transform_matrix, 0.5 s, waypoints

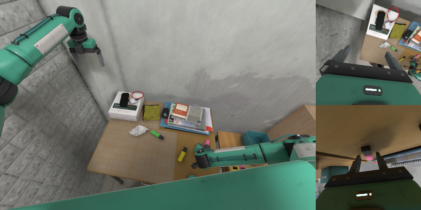R 408 -369 23, 52 -48 -71, 69 73 1, 47. L 773 247 474, 1 1 -100, -20 -98 -1, 110. Base. Head -8 50. Camera 132 -12 859, 63 -9 -77, -15 -99 0
right matrix: -0.512 0.687 0.516 0.408 0.492 0.727 -0.479 -0.369 -0.704 0.009 -0.710 0.023; gripper: 0.047
left matrix: 0.979 -0.203 0.006 0.773 -0.203 -0.979 0.010 0.247 0.004 -0.011 -1.000 0.474; gripper: 0.110
base: 0.000 0.000 0.000
head: -0.146 0.880

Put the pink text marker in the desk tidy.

right matrix: -0.512 0.686 0.516 0.410 0.493 0.727 -0.478 -0.370 -0.703 0.010 -0.711 0.019; gripper: 0.014
